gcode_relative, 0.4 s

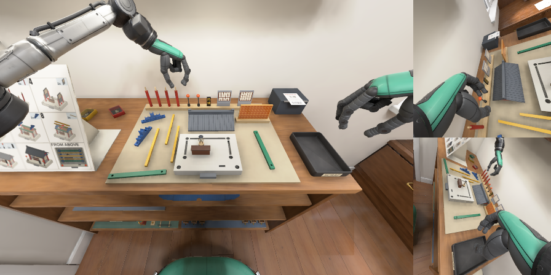R 419 -330 188, 2 1 -100, 64 77 2, 31, tips 15 24 124, 24 69 125, 6 70 125, -10 40 66, -21 39 60. L 674 103 166, -8 -5 -100, -51 86 0, 29, tips 15 -24 124, 24 -68 125, 6 -68 125, -10 -40 65, -21 -39 59. Base. Head 0 33. Camera 195 0 391, 68 0 -73, 0 -100 0

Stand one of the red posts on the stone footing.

T2 G91 G1 X53.4 Y25.3 Z-31.8 A2.8 B-3.6 C12.5 S26.4
T2 M100 (thumb) -0.1 -1.6 0.4
T2 M100 (index) 0.0 -0.8 0.0
T2 M100 (middle) -0.8 1.4 0.6
T2 M100 (ring) 1.1 0.0 0.0
T2 M100 (little) 0.6 0.0 -0.6
